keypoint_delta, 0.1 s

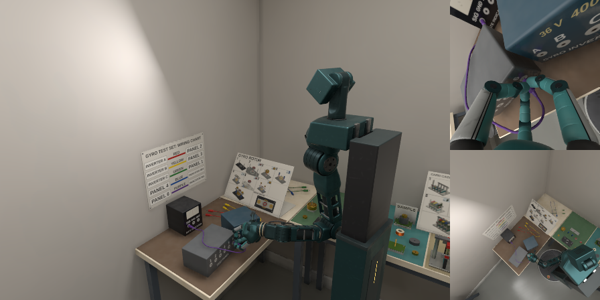R 17 803 1081, -62 70 36, 64 71 -30, 0, tips 0 0 143, 10 6 150, -10 6 149. Base. Camera 867, -1 31 95, 100 4 0

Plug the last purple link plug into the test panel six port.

R488501495492484520525516512t500506496i464483465m535485470 B500500500
